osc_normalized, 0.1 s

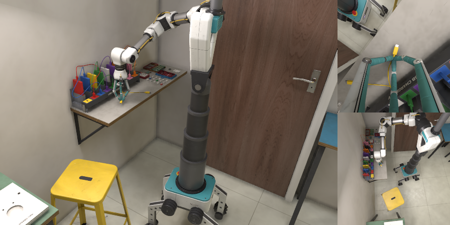R 520 -88 850, 0 0 -100, 100 2 0, 0, tips 0 -8 201, 4 3 200, -4 3 200. Base. Camera -279 1326 1737, 27 -81 -52, -94 -34 4

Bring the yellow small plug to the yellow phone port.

[0.009, 0.085, -0.001, 0.001, -0.004, -0.069, 1.00, 0.000, 0.000, 0.000, 0.000, 0.000, 0.000, 0.000, 0.000, 0.000, 0.000, 0.000, 0.000]
